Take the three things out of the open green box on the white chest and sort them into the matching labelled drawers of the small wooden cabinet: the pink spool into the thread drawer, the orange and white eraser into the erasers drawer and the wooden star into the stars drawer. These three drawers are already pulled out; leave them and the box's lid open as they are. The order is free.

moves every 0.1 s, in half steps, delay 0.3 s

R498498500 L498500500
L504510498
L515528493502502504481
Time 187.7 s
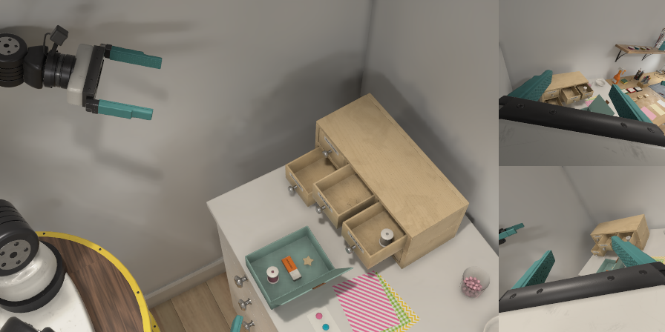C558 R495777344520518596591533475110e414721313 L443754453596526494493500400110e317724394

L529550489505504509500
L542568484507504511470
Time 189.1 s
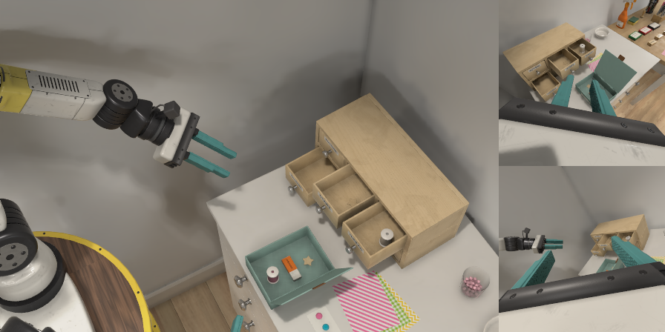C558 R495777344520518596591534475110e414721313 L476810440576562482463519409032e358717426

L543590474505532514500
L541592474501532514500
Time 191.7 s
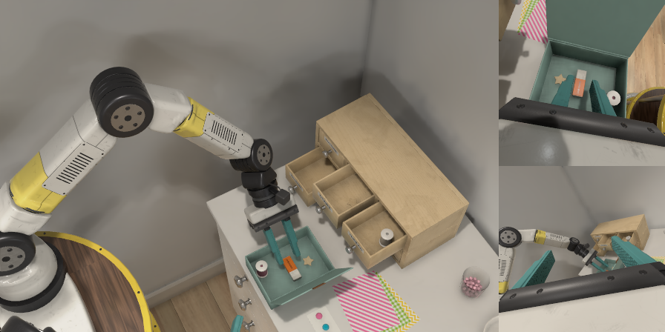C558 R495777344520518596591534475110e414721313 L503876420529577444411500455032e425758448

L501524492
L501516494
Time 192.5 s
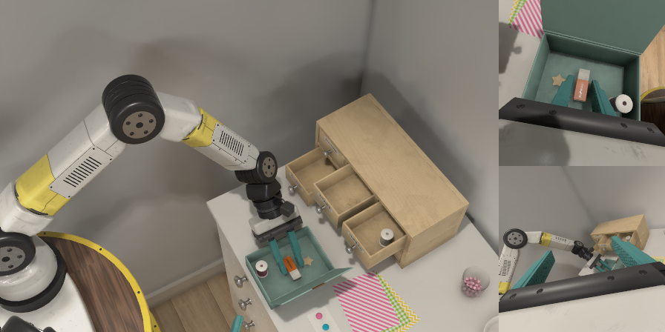C558 R495777344520518596591534475110e414721313 L505884418528578444411500455032e429763448

hold
L496498500
hold
L498498500
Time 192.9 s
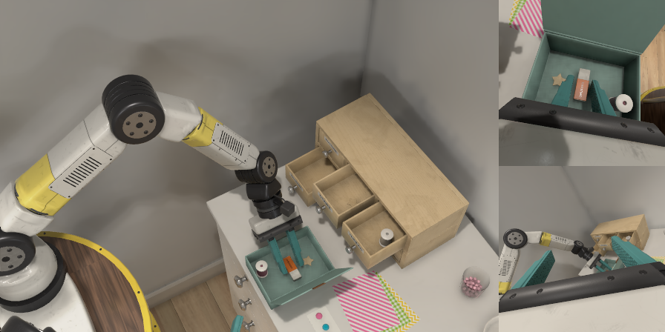C558 R495777344520518596591534475110e414721313 L505884418528578444411500455022e429763448

L498498500500500500492
hold
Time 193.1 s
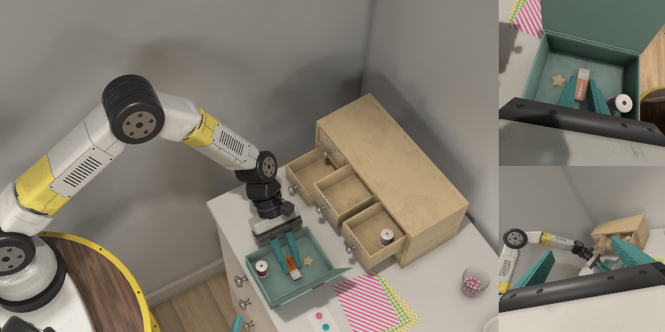C558 R495777344520518596591534475110e414721313 L505884418528578444411500455021e429763448

hold
L495482506
L493464513500498500500
L490446521500492500500
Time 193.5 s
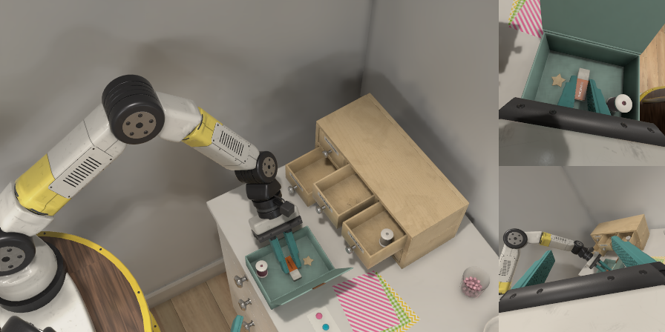C558 R495777344520518596591534475110e414721313 L505884418528578444411500455021e429763448

L488436525500484500500
L489440533500474500500
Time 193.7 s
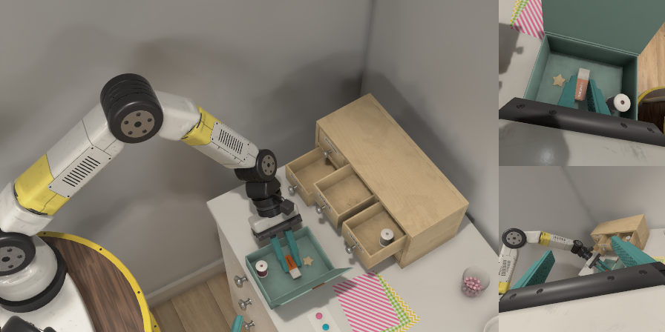C558 R495777344520518596591534476110e414721313 L504880419528578445411500454021e427760448

L491448537498466500500
L492458539498464500500
